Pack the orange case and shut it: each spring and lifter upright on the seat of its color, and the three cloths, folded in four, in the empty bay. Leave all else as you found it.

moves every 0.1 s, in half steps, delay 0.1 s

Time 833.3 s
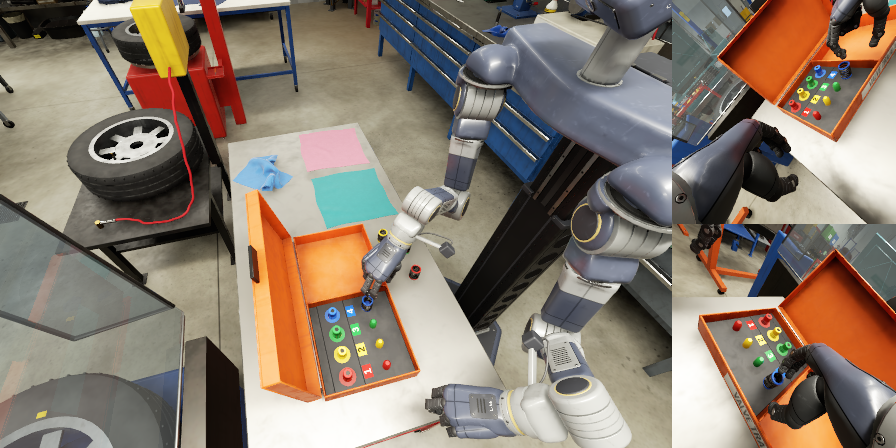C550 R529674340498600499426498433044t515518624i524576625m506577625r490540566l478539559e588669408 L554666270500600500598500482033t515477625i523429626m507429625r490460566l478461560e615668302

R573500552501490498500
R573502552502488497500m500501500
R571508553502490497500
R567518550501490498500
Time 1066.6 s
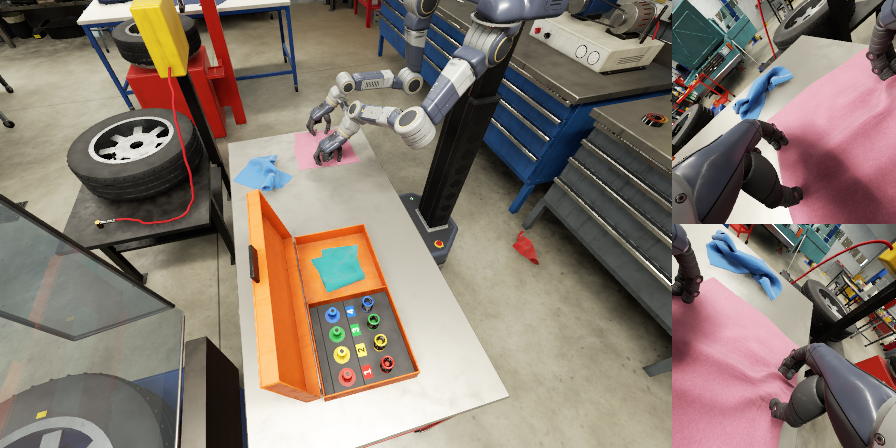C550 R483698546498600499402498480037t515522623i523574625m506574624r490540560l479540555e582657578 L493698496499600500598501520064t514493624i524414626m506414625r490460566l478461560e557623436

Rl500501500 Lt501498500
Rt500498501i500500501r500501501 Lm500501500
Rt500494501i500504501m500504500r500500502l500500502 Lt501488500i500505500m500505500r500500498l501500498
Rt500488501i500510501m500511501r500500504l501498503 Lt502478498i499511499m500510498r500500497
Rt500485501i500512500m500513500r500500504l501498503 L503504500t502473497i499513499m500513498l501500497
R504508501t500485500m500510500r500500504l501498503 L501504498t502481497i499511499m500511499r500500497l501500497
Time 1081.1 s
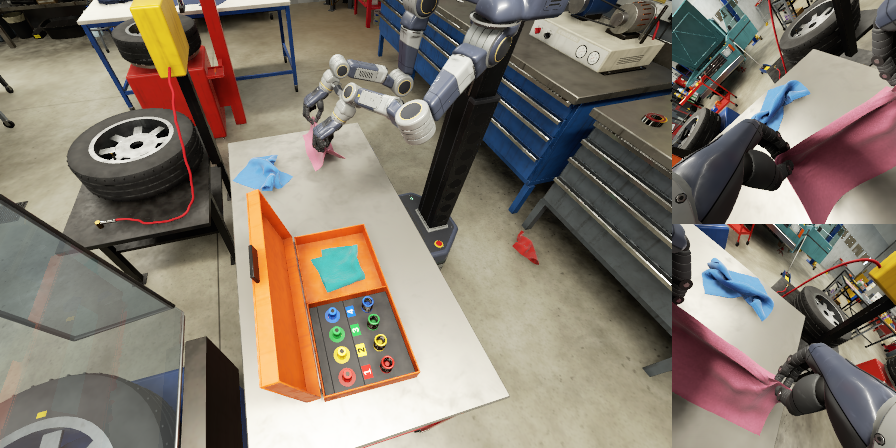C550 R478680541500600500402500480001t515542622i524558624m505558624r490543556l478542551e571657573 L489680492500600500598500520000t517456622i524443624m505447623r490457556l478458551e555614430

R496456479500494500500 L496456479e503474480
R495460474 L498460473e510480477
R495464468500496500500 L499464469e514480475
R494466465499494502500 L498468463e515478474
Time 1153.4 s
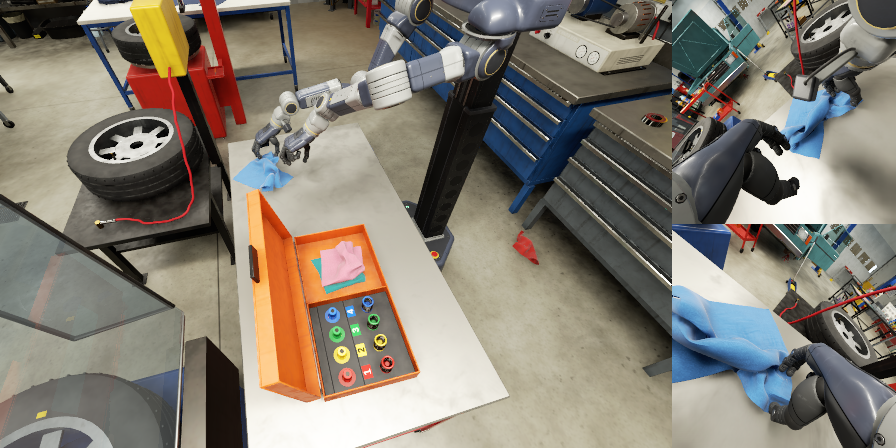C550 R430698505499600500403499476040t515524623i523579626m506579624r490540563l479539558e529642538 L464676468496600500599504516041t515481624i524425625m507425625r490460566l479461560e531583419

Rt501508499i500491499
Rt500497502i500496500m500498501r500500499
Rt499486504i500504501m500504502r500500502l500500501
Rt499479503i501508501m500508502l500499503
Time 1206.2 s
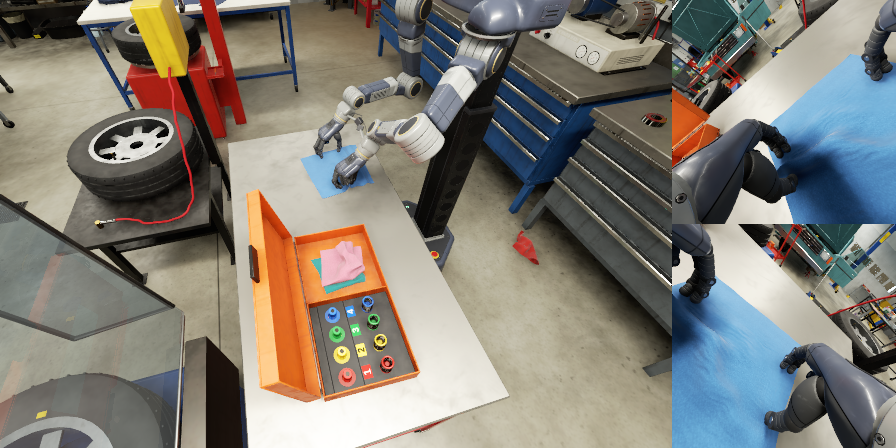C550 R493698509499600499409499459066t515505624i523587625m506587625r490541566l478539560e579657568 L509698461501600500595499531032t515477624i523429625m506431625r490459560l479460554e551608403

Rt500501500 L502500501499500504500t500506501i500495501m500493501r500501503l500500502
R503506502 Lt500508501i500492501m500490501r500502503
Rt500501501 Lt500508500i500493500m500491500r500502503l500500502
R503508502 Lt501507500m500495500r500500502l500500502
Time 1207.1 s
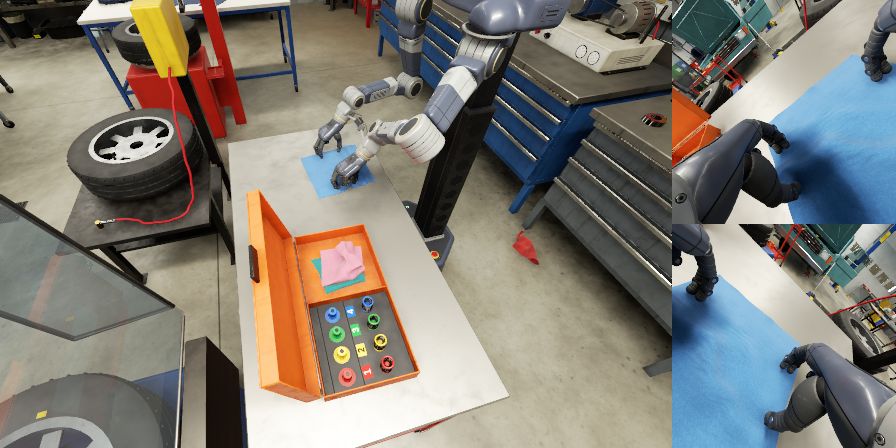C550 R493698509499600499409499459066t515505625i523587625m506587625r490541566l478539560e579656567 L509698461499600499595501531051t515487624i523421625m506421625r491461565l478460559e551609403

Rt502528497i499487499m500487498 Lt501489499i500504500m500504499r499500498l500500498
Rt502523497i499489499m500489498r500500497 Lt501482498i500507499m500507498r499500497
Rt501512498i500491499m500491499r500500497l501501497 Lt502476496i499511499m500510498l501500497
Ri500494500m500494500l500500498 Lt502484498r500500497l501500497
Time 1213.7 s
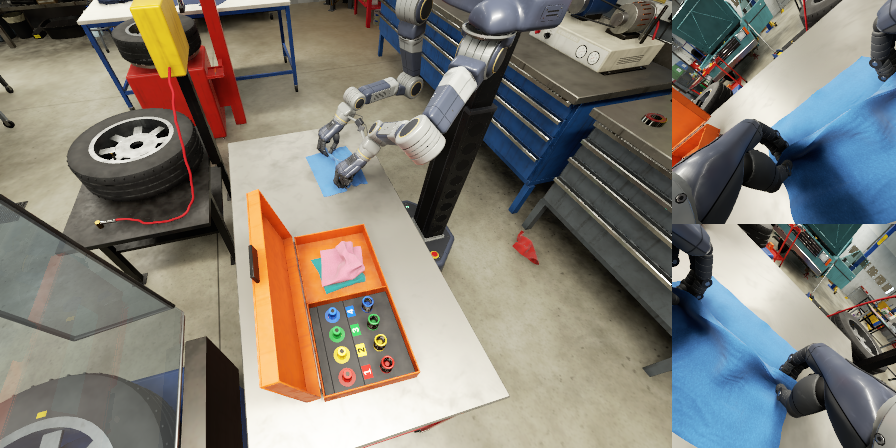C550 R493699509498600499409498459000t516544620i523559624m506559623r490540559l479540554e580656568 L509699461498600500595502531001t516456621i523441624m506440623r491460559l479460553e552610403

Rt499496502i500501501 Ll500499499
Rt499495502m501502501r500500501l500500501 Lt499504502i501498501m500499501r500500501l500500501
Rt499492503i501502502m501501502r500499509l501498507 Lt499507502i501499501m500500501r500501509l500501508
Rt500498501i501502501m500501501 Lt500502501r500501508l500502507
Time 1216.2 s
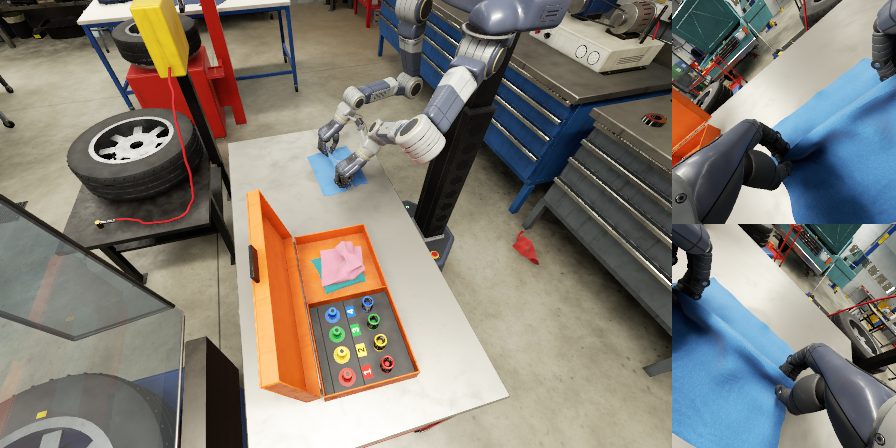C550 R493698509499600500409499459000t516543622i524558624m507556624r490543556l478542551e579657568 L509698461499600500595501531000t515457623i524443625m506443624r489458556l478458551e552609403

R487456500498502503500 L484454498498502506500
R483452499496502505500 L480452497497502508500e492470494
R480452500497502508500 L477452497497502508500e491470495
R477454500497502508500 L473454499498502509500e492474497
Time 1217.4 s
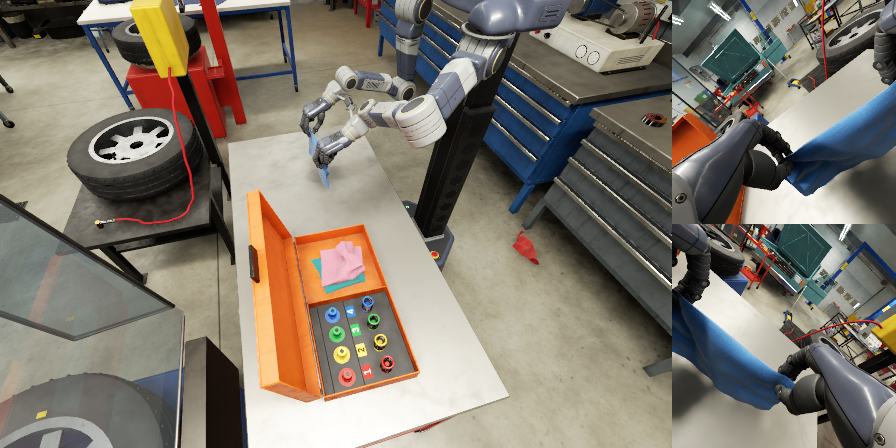C550 R475672506479597492409477464000t516543622i524558624m507556624r490543556l478542551e571658560 L488671458477597494594524525000t515457623i524443625m506443624r489458556l478458551e549595400

R456486491495502513500 L455486490497502513500
R455492490495502513500 L453494491496502512500e491504508
R456498491495502513500 L452498490496502512500e488500509
R459502494496502512500 L456500491497502510500
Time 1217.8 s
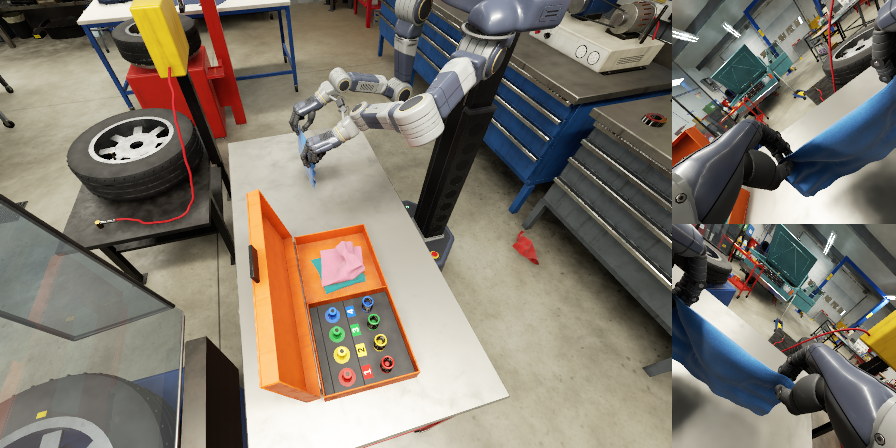C550 R464669504469595488411467467000t516543622i524558624m507556624r490543556l478542550e567657556 L477669455468594491592533522000t515457623i524443625m506443624r489458556l478458551e548595401

R467502494497502510500 L465500490497502510500
R475502496497502508500 L474502495498502509500
R482500496498502506500 L482502496
R491498498 L493500499500500503500
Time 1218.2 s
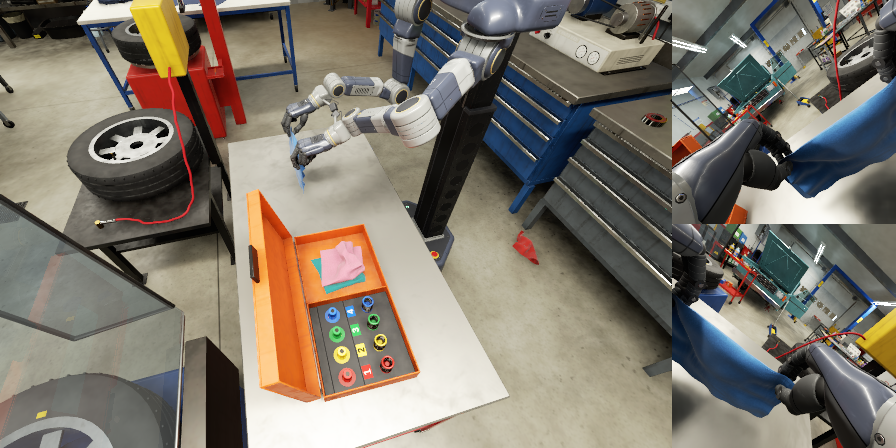C550 R457670503463592487413461469000t516543622i524558624m507556624r490543556l478542550e564657554 L469669453462592491590539521000t515457623i524443625m506443624r489458556l478458551e547596402

hold
hold
hold
hold
hold
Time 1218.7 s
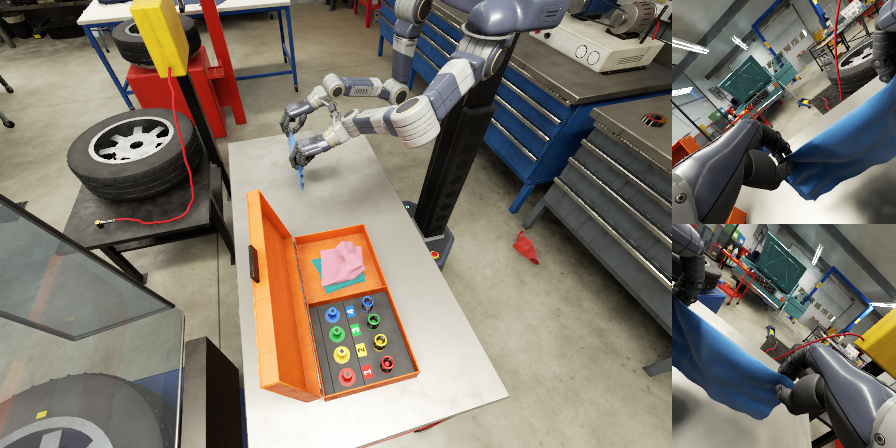C550 R456670502462592487413460470000t516543622i524558624m507556624r490543556l478542550e563657553 L469669453461592491589540521000t515457623i524443625m506443624r489458556l478458551e547597403

hold
R506510502499500502500 L506508502499500502500
R512520504 L510518503499500504500e500512503
R522524507499500504500 L521526506
R531524509 L530526511500500503500
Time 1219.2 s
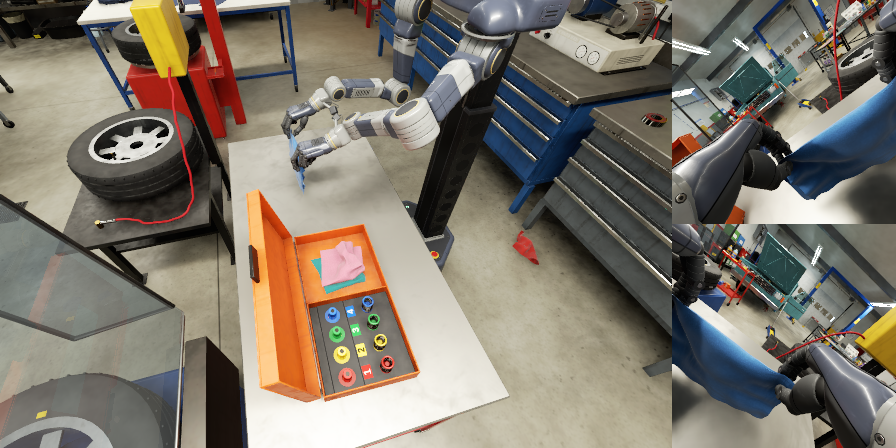C550 R458673503462591486414459470000t516543622i524558624m507556624r490543556l478542550e565657555 L470672453459591490588542520000t515457623i524443625m506443624r489458556l478458551e547598403

R538522510 L539524512
R543518510 L541520512
R543518510 L541518509e508516499
R540518511 L540518511e506512499
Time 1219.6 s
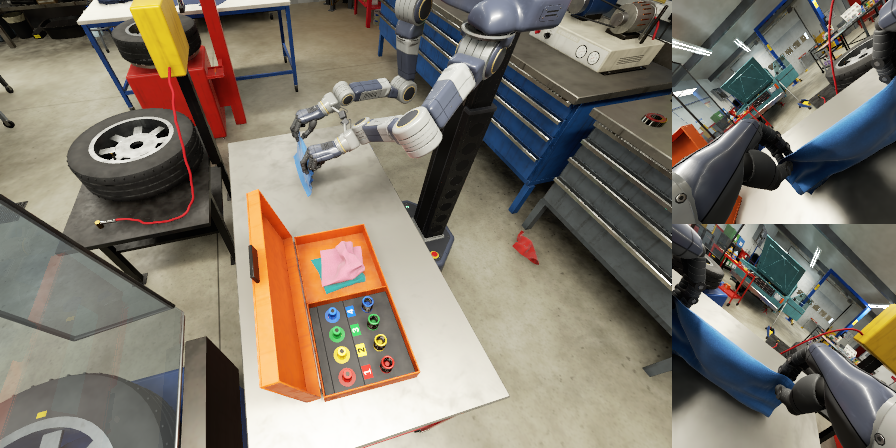C550 R466678505460591486414458470000t516543622i524558624m507556624r490543556l478542550e572658561 L478677456458590491588543521000t515457623i524443625m506443624r489458556l478458551e549604403

R539520512 L541520512
R540520511 L541520512
R540522511 L540522511
R538522510 L538524510
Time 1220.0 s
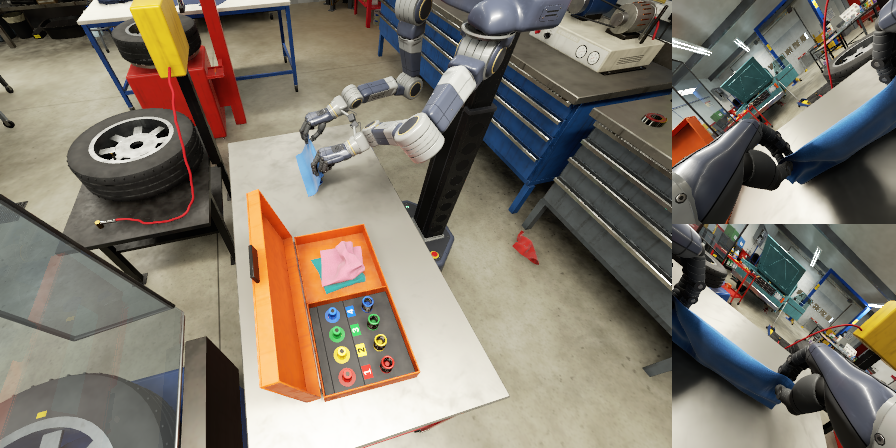C550 R474682507460591486414458470000t516543622i524558624m507556624r490543556l478542550e579657567 L486682458458590491588543521000t515457623i524443625m506443624r489458556l478458551e551608403

R537524511 L538524510e503518505
R537524511 L538524510
R537526511 L537526511
R538526510 L535526510
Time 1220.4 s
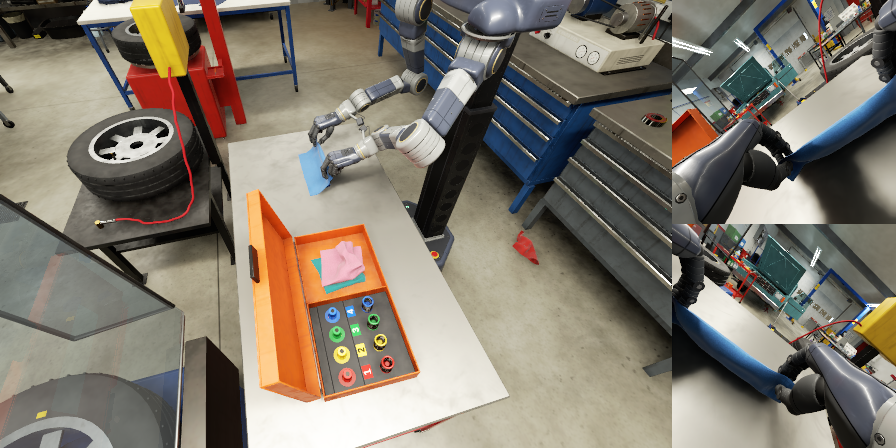C550 R482688509460591486414458470000t516543622i524558624m507556624r490543556l478542550e586655573 L494687460458590491588543521000t515457623i524443625m506443624r489458556l478458551e553613404

R538526510 L537526508
R535524510 L537524508
R533520510 L534520509e504516508
R528516509 L529516508
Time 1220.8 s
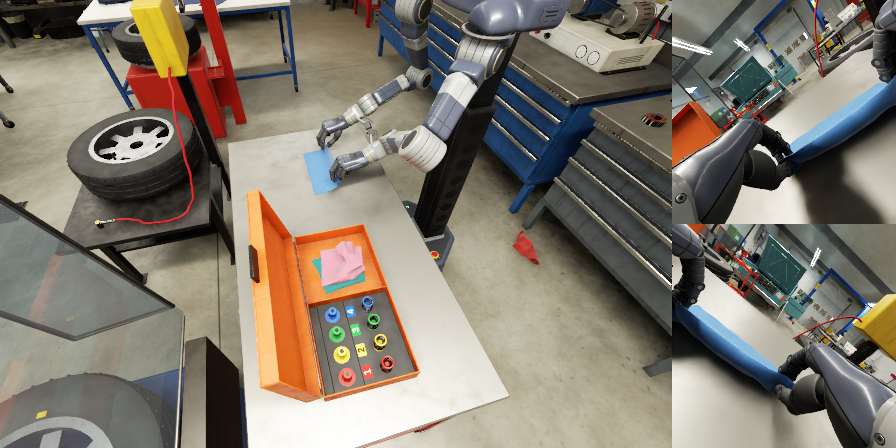C550 R490693511460591486414458470000t516543622i524558624m507556624r490543556l478542550e592653577 L502693462459591491588543521000t515457623i524443625m506443624r489458556l478458551e555618405

R523512506 L522512507
R518508504 L516508505
R509504502 L509502502
L504500501
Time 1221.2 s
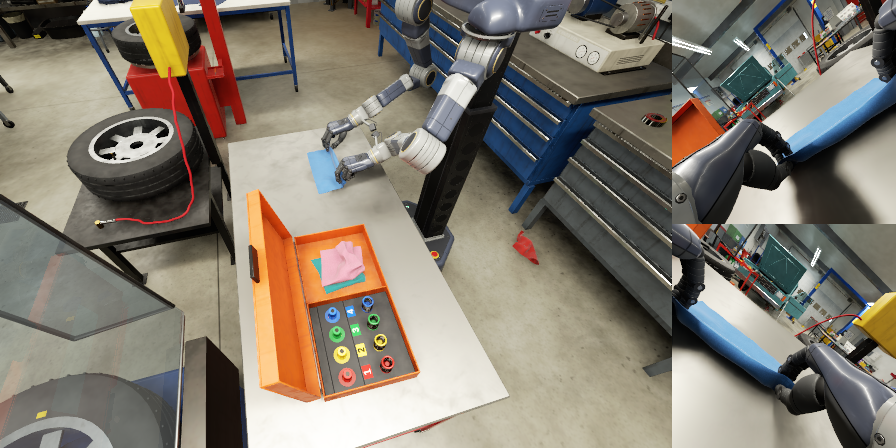C550 R494695512460591486414458470000t516543622i524558624m507556624r490543556l478542550e595651578 L506695463458590490588543521000t515457623i524443625m506443624r489458556l478458551e556621407

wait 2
R502498501 Lt502481491m500510495
Rt502518492 Lt502483493i498509497m500509496
Rt501513495i498492498m499494498r500499502l500499501 L502498501500502500500t501488495i498507498m500507497r500500502l500501501
R503498502t500499500i499499500m499501500r500499503l501499503 Lt500501500i499500500m499500500r500501504l501501502
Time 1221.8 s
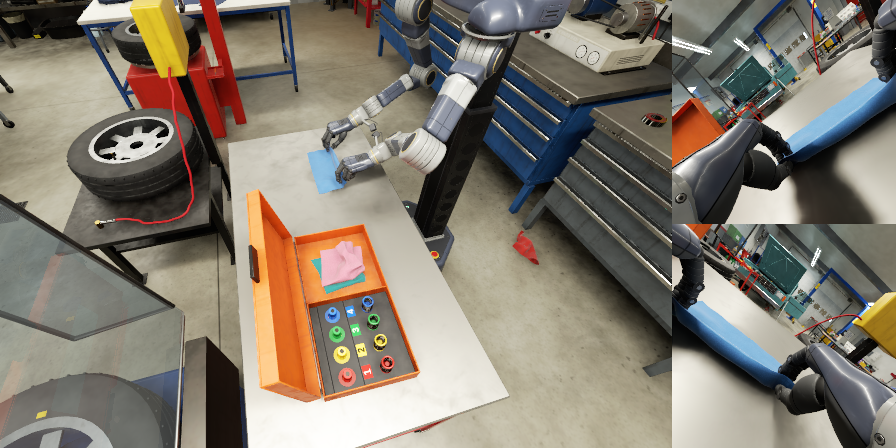C550 R494695512460591486414458470000t516543622i524558625m507556624r490543556l478542551e596651579 L506696463459591491588542520000t516457623i524443625m507443624r489458556l478458551e556621407

Rt499490502i500502501m500505502r500497508l501498507 L504498501t499509502i500497501m499496501r500501506l501502507
R504498501t499488502i500504501m500506502r500498505l500499505 Lt499511502i501496501
R506498502t499487502i500506501m500508502r500499503l500499503 L506496502t500514501i501493500m500493500
R506496502t500493501i500504500m500504500r500500502l500500502 L506496502498500499500t500506500i500497500m500497500r500500502l500501503
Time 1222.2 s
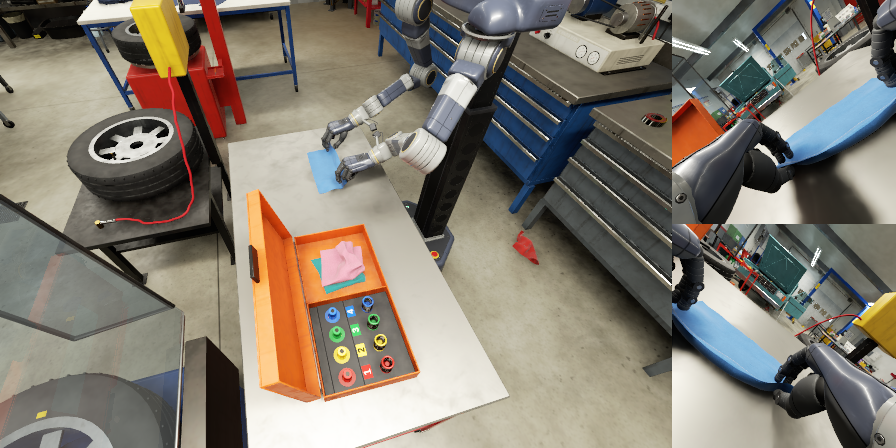C550 R494695512460591486414458470012t515534624i524561626m506561625r490540562l478540556e596650579 L507695463459591491588542520011t515466624i524440626m506439625r490459562l479460557e556620406

R509494502t500495500i500505500m500505500 L509496502t500506500i500495500m500495500r500500502l500500502
R509494502t500498500i500503500m500502500r500500502 L510494503501500498500
R510492503t500495500i500505500m500505500r500500502l500500502 L510492503501500498500t500505500i500494500m500494500r500500502
R512490504500500497500t500497500i500503500m500503500 L510490503500500497500t500503500i500497500m500497500l501500500
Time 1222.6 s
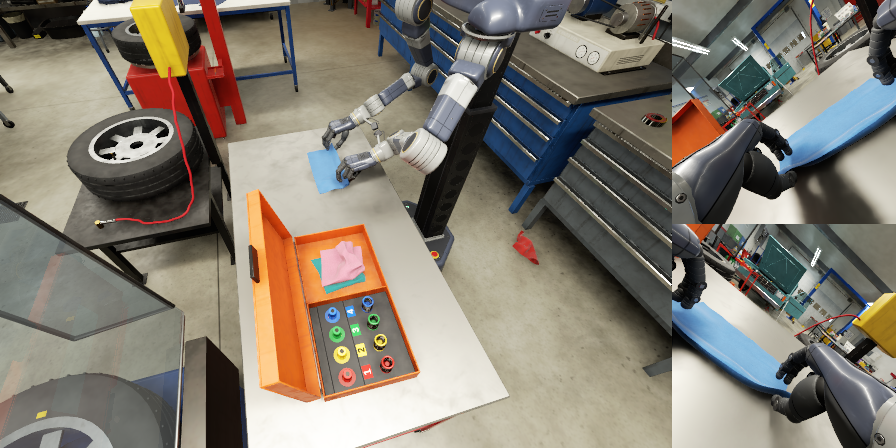C550 R496694513460591486414458470023t515528624i524566626m506566626r490541564l478540558e597650579 L509694464460591491589541520023t515473624i524434626m506434625r490459564l478461560e556620406

R515482504502500494500t500494500i500506500m500506500 L515482504499500494500t500505500i500494500m500495500r500501501
R516472505505500491500t500497500i500503500m500502500 L518472506502500491500t500503500i500497500
R519466505504500488500t500494500i500506500m500506500 L521466506504500488500t500506500i500494500m500494500e498474486
R519462505505500487500t500497500i500502500m500502500 L519462505504500485500t500503500i500497500m500497500
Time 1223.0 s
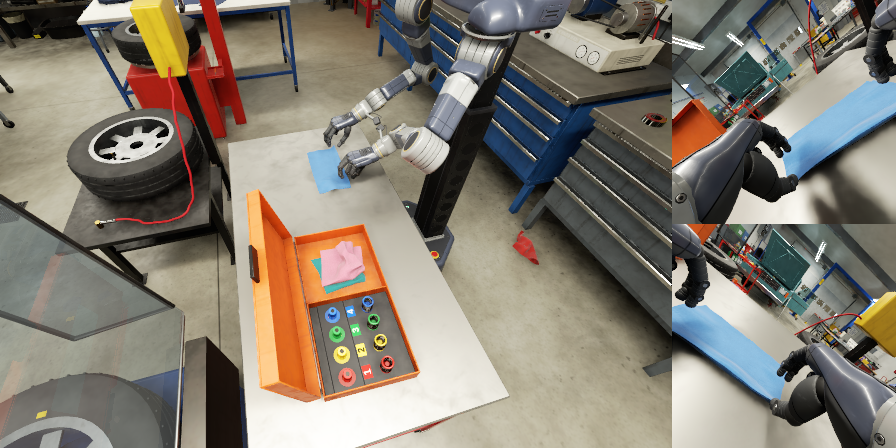C550 R499690514465593488412463469033t515523624i524571626m506571626r490540566l478539560e597649582 L512690465465593492591536520033t515477624i524429626m506429625r490459566l479461560e557618404

R512462504505500484500t500494500i500506500m500506500 L510460503504500482500t500506500i500494500m500494500
R506462502508500481500t500497500i500502500m500502500 L504462501505500481500t500503500i500497500m500497500
R500466500508500481500t500494500i500505500m500505500 L500468500505500481500t500505500i500495500m500495500
R498470499505500484500t500497500i500502500m500502500 L497472500504500482500i500498500
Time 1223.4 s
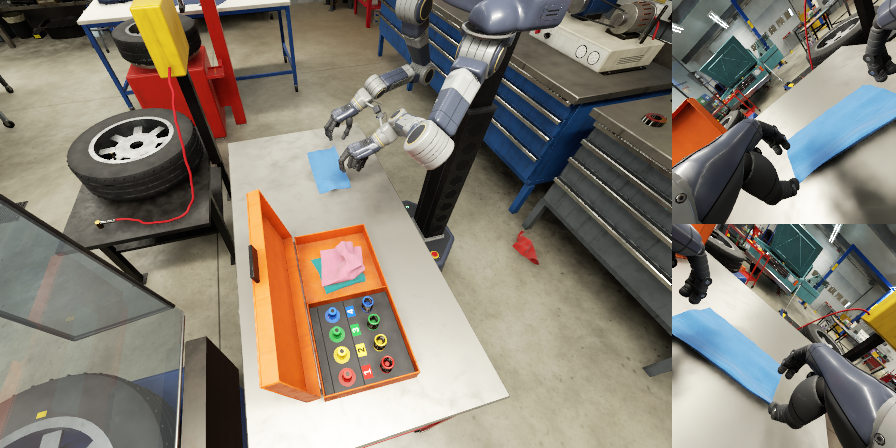C550 R502682514478597492408476468043t515518624i524576626m506576626r490540566l478539560e594650582 L514682465477597495595523521044t515482624i524423626m506423625r490460566l479461560e557612401

R498478499504500488500t500496500i500504500m500504500 L497478500503500487500t501504500i500497500m500497500
R500484500503500490500 L500484503502500491500
L502490501501500496500
Lt500501500
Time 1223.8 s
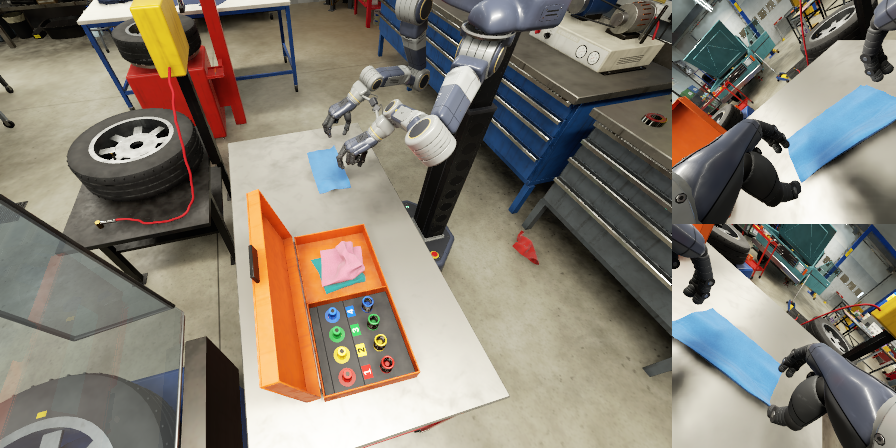C550 R501678514487599495407486467051t514514624i524580626m506580626r490540566l478539560e589653577 L514678465486599497597514521051t515486624i524420626m506420625r490460566l479461560e556607399

hold
hold
R494498498500492500500 L502500501500508500500e495484496
R487498497501484498500m500501500 L500500500498516499500i500499500m500499500
R480500497502476497500 L501498498500524497500
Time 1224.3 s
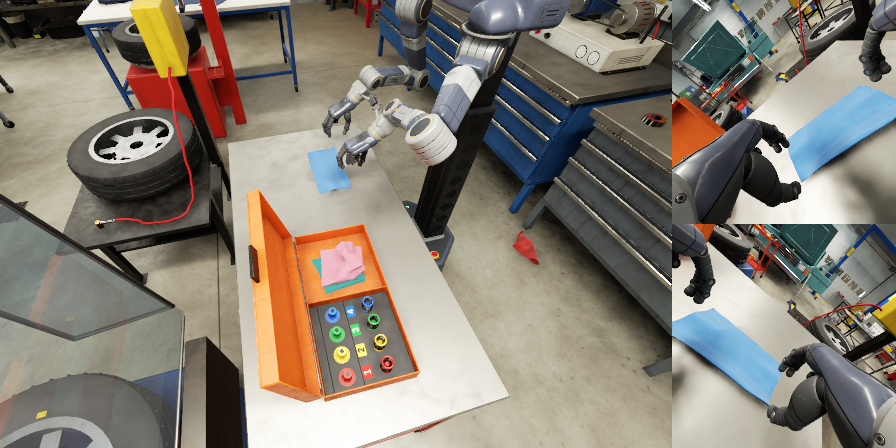C550 R501678514487599495407486465052t514513624i524580626m506580626r490540566l478539560e588654576 L514678465487599497597514519052t515487624i524420626m506420625r490460566l479461560e556605398

R475500496504470498500t501499500i500501500 L501498498500532497500t500501500
R472498496504466498500 L501498498500534497500
R472498496502466497500 L501500498499534494500i500499500m500499500
R471498495502466497500t500499500 L500500500499534494500e500444490
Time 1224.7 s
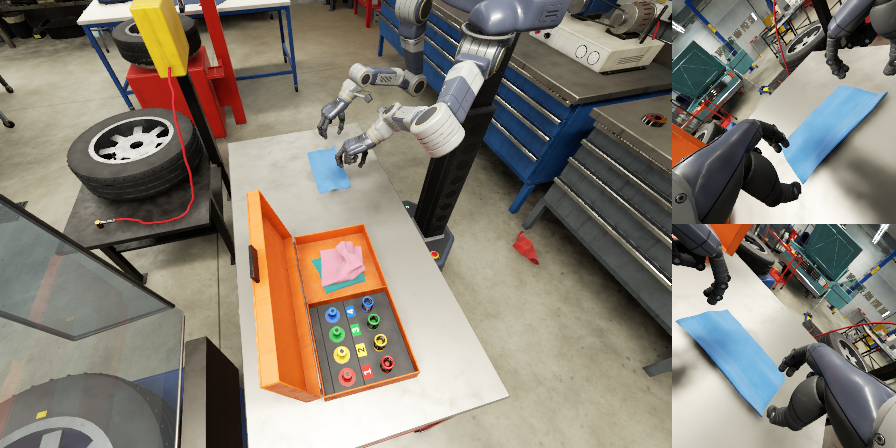C550 R496678513490599495417489446053t515513624i524581626m506581626r490540566l478539560e583656570 L514678465488599499599512498053t515487624i524419626m506419625r490460566l479461560e558596394

R471500495502466497500i500501500m500501500 L500498500500534497500
R472500496501468498500 L502498501500534497500
R474500495501468498500t500499500 L502500501500534497500t500501500i500499500e498454499
R476500492504466498500 L502500501500534497500
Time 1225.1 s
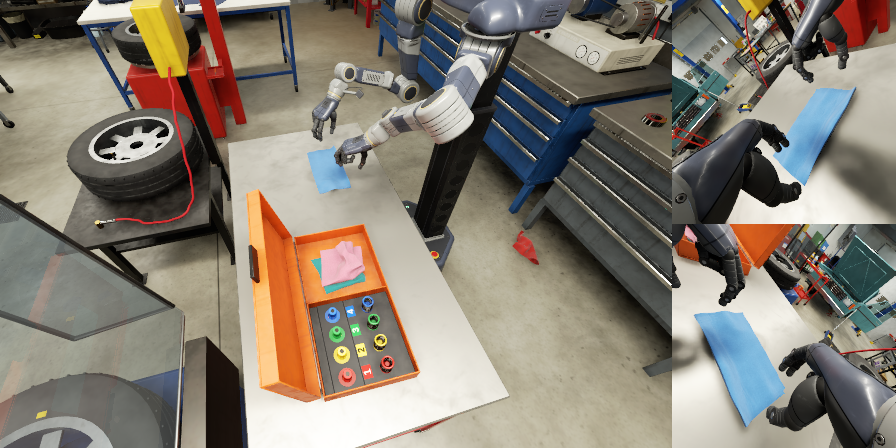C550 R489678511494600494432492427054t515512624i524581626m506582626r490540566l478539560e574658561 L514678465492600501596508472054t515488624i524419626m506418625r490460566l479461560e558585393

R477500490504466498500t500499500i500501500m500501500 L499500504501534496500m500499500
R480502490502468497500 L498502506500534497500
R483502489502468497500t500499500i500502500m500501500 L499502507500534497500t500501500i500499500m500498500
R487502487501466498500t500499500m500501500e456488468 L498502509498534499500m500499500
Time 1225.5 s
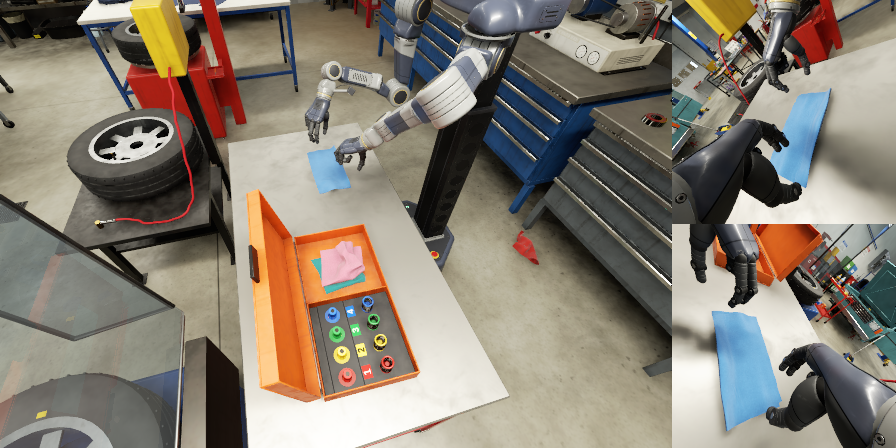C550 R484678509498600496453495412056t515511624i524582626m506582626r490540566l478539560e563657553 L513678465495600503585506448055t515488624i524418626m506418625r490460566l479461560e556577394

R490502487501466498500t500498500m500502500 L497502510497534500500t500502500i500498500m500499500
R491504485501466498500 L499504512497532500500m500499500
R491506485501468498500t500498500i500501500 L497506513497532500500t500502500
R492506484501468498500 L496506515497534500500m500499500
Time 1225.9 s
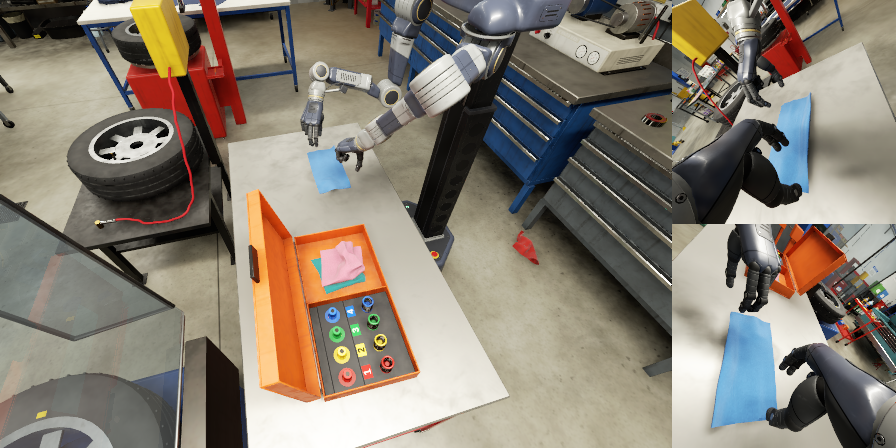C550 R481679506500600497477497403059t515510624i524584626m506584626r490540566l478539560e554655547 L513679467496600502569504428058t515490624i524416626m506417625r490460566l479461560e553573397

R495506481501466498500i500502500m500501500 L496506515497534500500t500502500i500499500m500498500
R496506482501466498500t500499500 L496506518499534502500t500501500
R496506482501468498500t500498500m500502500 L496506518499534502500t500502500i500498500
R499506482502468497500 L495506519497534500500t500501500m500499500
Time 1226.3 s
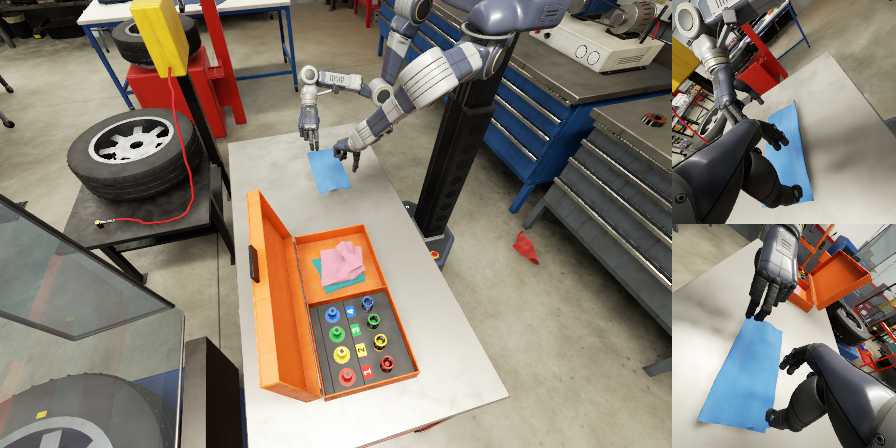C550 R479681502502600498502498400061t515509625i524585626m506585626r490540566l478539560e545652544 L511681470496600501549503413061t515491624i524415626m506415625r490460566l479461560e547572401

R500508480501470496500i500501500m500502500 L494508521497532500500t500502500i500498500m500499500
R506516467501478498500 L490516533499524502500t500501500
R513524451500490500500t500499500i500502500 L484524546499514502500t500502500m500498500
R522530443m500501500 L481530556t500501500i500499500
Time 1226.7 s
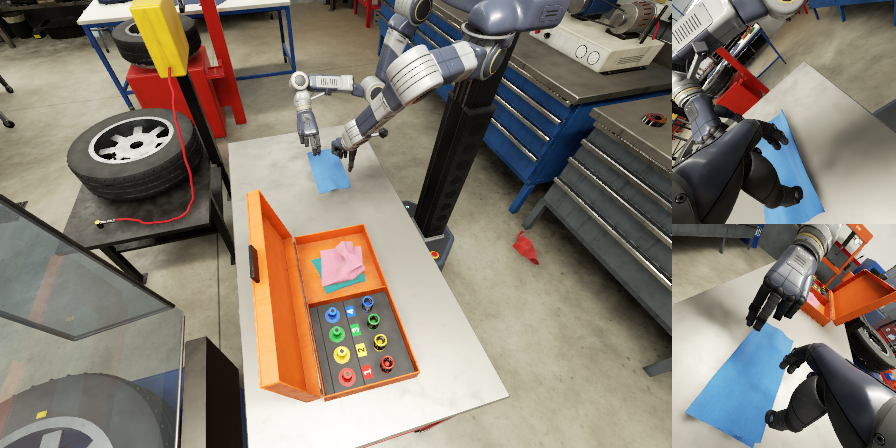C550 R479683496505600500523499403064t515507625i524586626m506587626r490540566l478539560e539648541 L509683475495600501527502404064t515493624i524413626m506414625r490460566l479461560e541573407

R526534444t500499500 L482534559
R525538458 L486538547500500500500
R518540474 L488540531
R511534489 L493534515
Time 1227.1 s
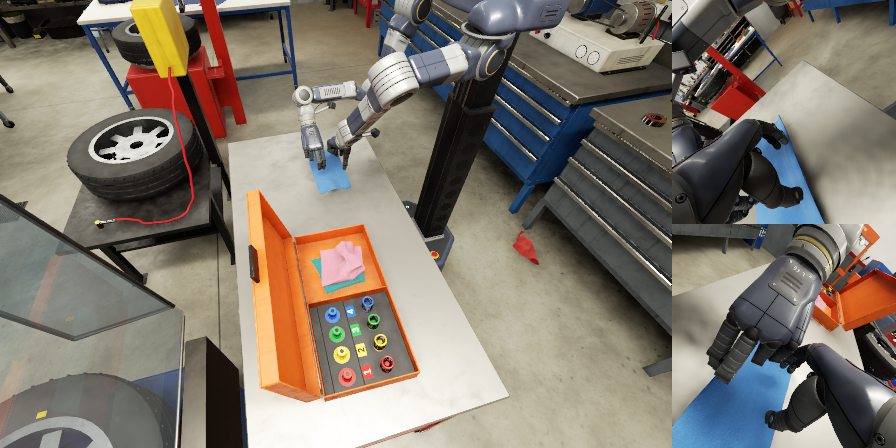C550 R484691485505600500524499403066t515507625i524587626m506588625r490540566l478539560e541649539 L505691486495600500525501403066t515494624i524413626m506412625r490460566l479461560e533580417

R507526498 L498526503
R504512501 L500514500
hold
hold
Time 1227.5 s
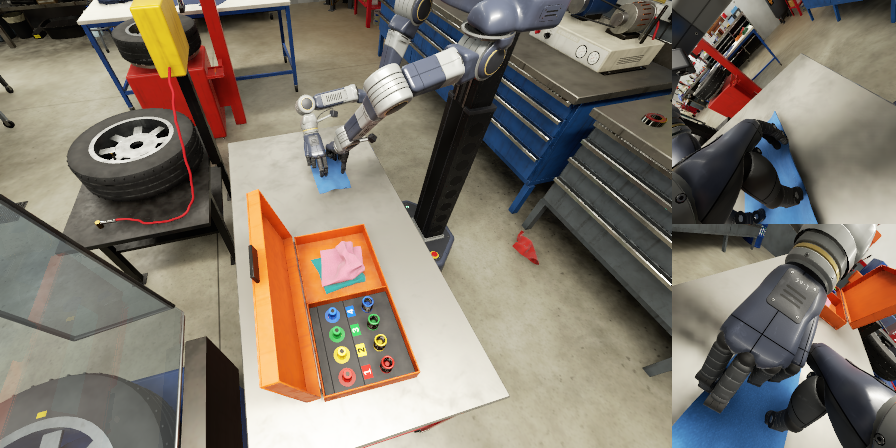C550 R485697483505600500524499403066t515506625i524587626m506588625r490540566l478539560e542649539 L504697488495600500525502403066t515494624i524413626m506412625r490460566l479461560e532586419

R502500501500498500500
hold
hold
hold
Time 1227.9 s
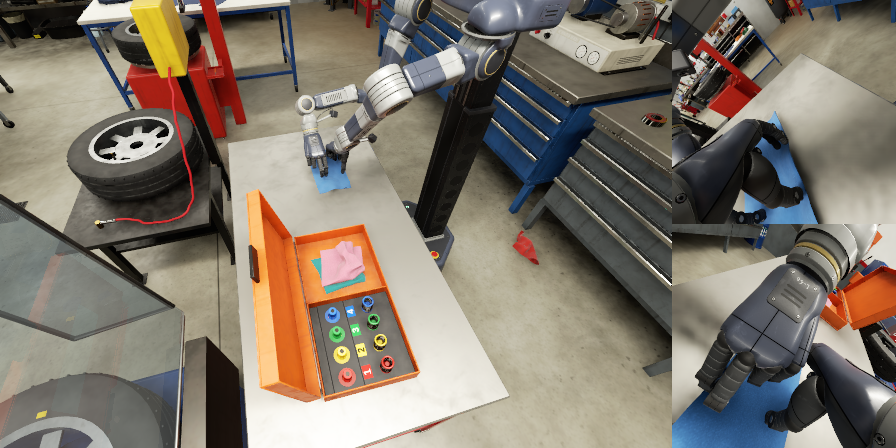C550 R485697483505600500525499403066t515506625i524587626m506588625r490540566l478539560e542649539 L504697488495600500525502403066t515494624i524413626m506412625r490460566l479461560e532586418

hold
R502500501 L500500500
R499502502 L497502500
R497504500 L497504500
R500506500 L498504499
R502506501 L500502500
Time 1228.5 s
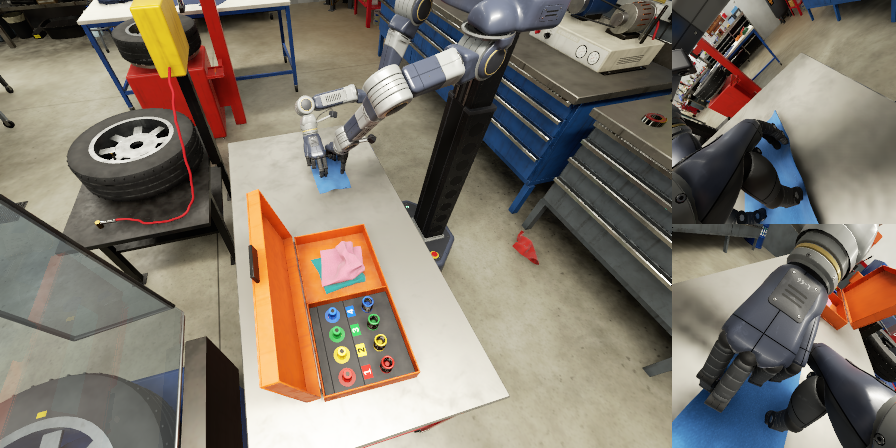C550 R485698483505600500525499403066t515506625i524587626m506588625r490540566l478539560e542649539 L503698488495600500525502403066t515494624i524413626m506412625r490460566l479461560e532587419

R502508501 L502502501
hold
L502502501
L500504500
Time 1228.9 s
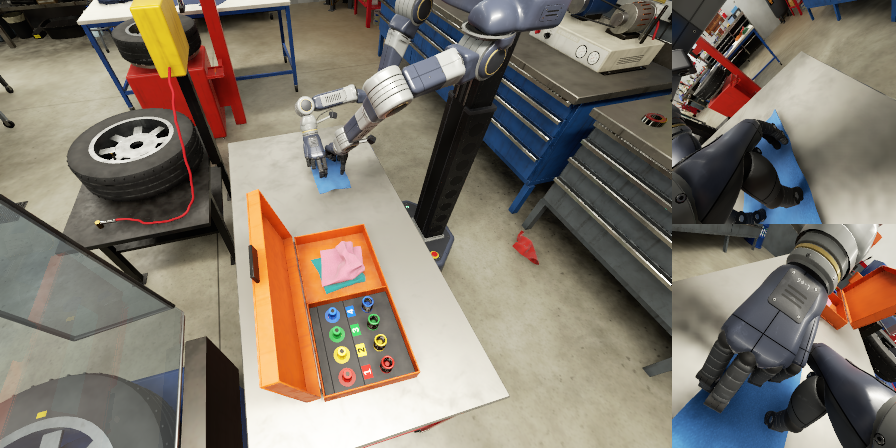C550 R485698483505600499525498403067t515506624i524587626m507587625r490540566l478539560e541649539 L503698488495600500525502403066t515494624i524413626m506412625r490460566l479461560e532587419

hold
L502506501
hold
L501504498
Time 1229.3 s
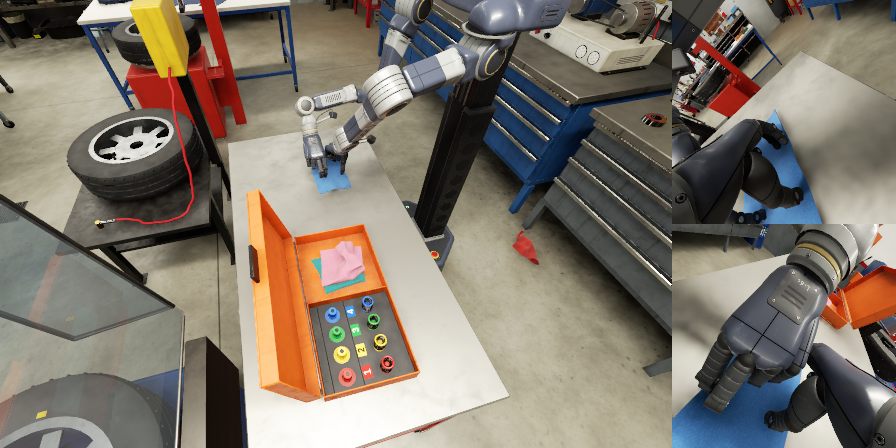C550 R485698483504600500525498403067t515506624i524587626m507587625r490540566l478539560e541649539 L503698488495600500525501403067t515495624i524413626m506412625r490460566l479461560e531587419

hold
R503506502t500504500m500498500 Lt501495500i500501500m500502500
Rt500514500i499495500m500494500r500500498l501500498 Lt501487500i499506500m500506500r500500498l500500498
Rt501523498i499490500m499489499r500500497 Lt501478499i499510500m500510499r500500497
Rt501523497i499489499m499488498l501500497 Lt501479498i499510499m500510498l501500497
